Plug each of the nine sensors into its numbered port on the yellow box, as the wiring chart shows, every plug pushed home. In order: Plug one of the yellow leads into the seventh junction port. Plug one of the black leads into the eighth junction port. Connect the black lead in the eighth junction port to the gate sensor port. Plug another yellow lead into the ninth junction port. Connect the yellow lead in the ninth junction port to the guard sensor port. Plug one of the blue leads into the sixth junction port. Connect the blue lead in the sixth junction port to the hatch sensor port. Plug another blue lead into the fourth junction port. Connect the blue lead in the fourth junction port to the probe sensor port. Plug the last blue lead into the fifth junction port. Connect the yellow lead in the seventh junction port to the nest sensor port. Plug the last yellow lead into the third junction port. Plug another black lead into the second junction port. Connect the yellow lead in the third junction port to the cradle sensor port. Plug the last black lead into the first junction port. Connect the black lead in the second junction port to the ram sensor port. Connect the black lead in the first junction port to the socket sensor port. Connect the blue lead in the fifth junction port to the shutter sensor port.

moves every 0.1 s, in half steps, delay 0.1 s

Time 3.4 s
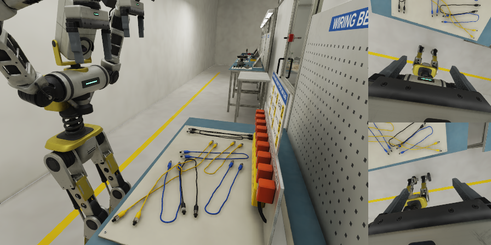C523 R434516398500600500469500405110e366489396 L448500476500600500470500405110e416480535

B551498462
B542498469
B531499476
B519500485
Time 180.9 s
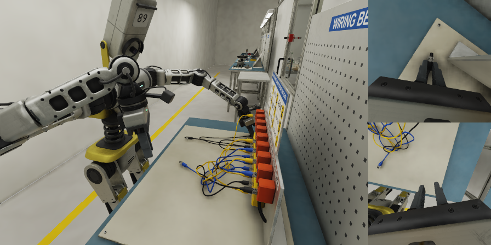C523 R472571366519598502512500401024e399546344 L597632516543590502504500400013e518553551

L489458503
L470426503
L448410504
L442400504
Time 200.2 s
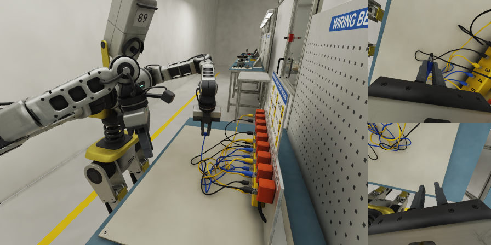C523 R473571366519598502512500401024e399546344 L521598452503598519598500482013e521530511

L568476524506582496500
L569476527511582491500e498484527
L569476527515580486500e494476523
L570476525517578480500
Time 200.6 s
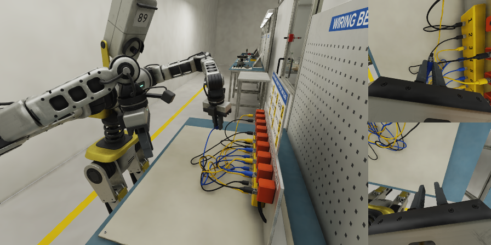C523 R473571366519598502512500401024e399546344 L538592458521596518565500424013e521527519

L568478522513578479500
L569482520508580482500
L567490520504582489500
L566498517500580494500
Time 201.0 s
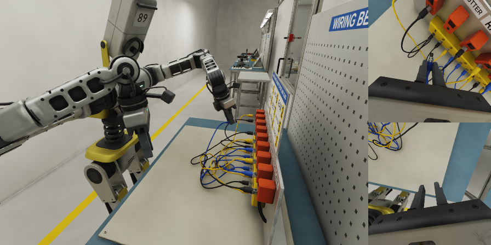C523 R473571366519598502512500401024e399546344 L553588463541591505511500401014e520526530

L561508512499570497500
L557516506500556500500
L551526498500534500500
L540532492
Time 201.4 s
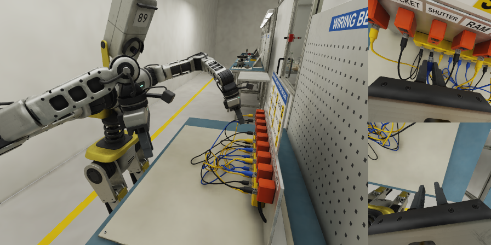C523 R473571366519598502512500401024e399546344 L566591464540591487470500405014e520532539

L523522493
hold
hold
hold
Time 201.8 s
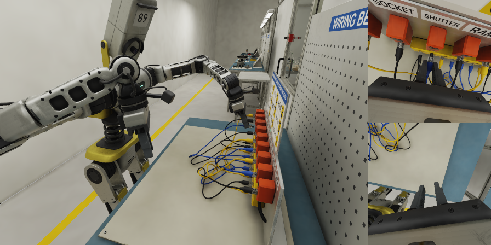C523 R473571366519598502512500401024e399546344 L569594463540591487469500405014e521534537

hold
hold
hold
hold
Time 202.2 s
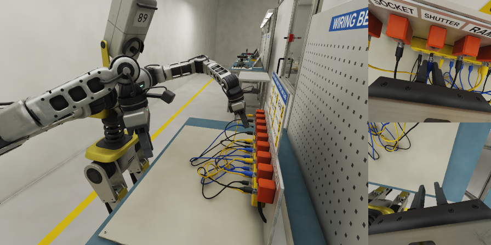C523 R473571366519598502512500401024e399546344 L568594463540591487469500405013e521533537

L507500498502502501500
L512500495
L517500493500500500500
L519500494
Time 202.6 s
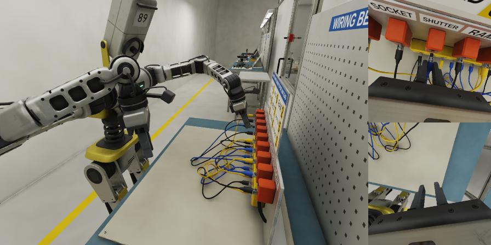C523 R473571366519598502512500401024e399546344 L570594463540591487469500405013e521534536

L520500492
L522500490
L522500490
hold
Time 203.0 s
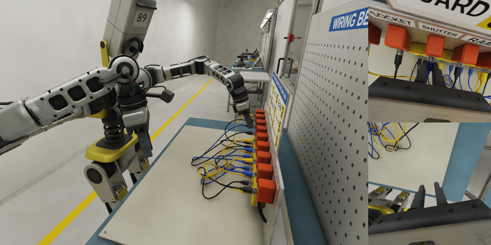C523 R472571366519598502512500401024e399546344 L573594462539591488469501405013e522534534

hold
hold
L506500496
L498500499
L496500499
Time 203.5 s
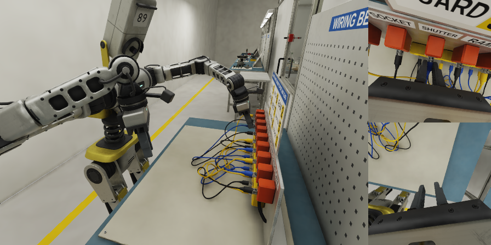C523 R473571366519598502512500401024e399546344 L573594462540591488469500405013e522534534

L496500499498500499515
L496500499500500500510
hold
hold
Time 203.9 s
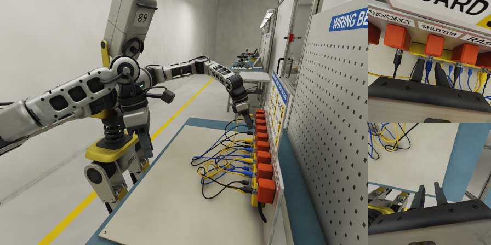C523 R472571366519598502512500401024e399546344 L572594462540591487469500405023e522534534

L499496502
L491474503500502500500
L475452506e490470518
L446446516497506495500e483464541
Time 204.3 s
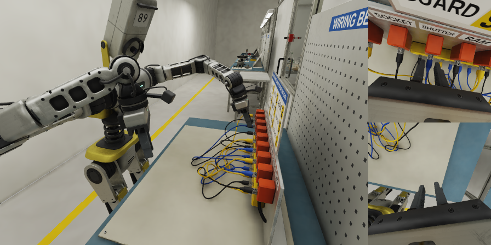C523 R473571366519598502512500401024e399546344 L571590462540591487468500405023e521533535

L420452526498512493500e475468563
L403456534496514492500e470474572
L396454534496516492500
L393454532496516492500
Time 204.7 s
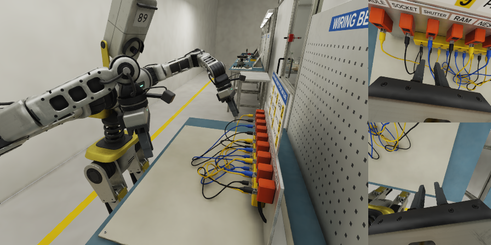C523 R473571366519598502512500401024e399546344 L550579469544587480459500409023e514525551

L395456531496516492500
L411464528496512492500
L432472522497510495500
L463486511499506497500
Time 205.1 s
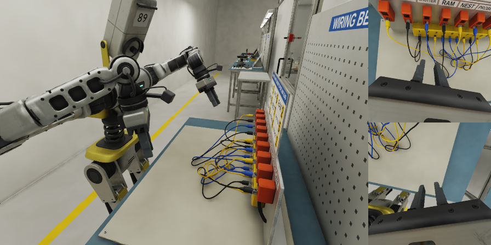C523 R472571366519598502512500401024e399546344 L533571474547584474451500413023e509523560

L486496504
hold
hold
hold
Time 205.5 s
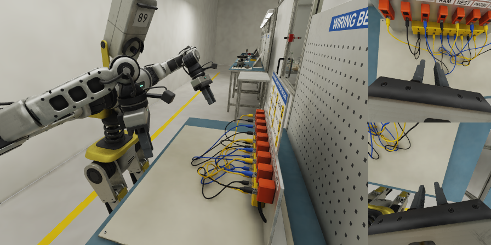C523 R473571366519598502512500401024e399546344 L529570475547584473450500414023e507523562

hold
hold
hold
hold
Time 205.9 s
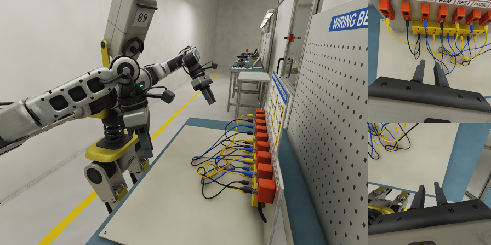C523 R473571366519598502512500401024e399546344 L529570475547584473450500414023e507523562

hold
hold
hold
hold
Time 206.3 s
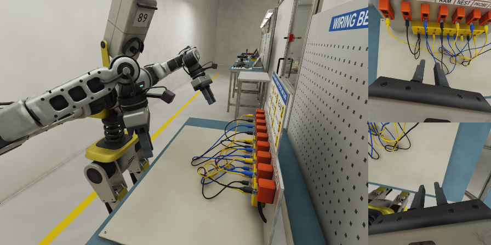C523 R473571366519598502512500401024e399546344 L529570475547584473450500414023e507523562

done
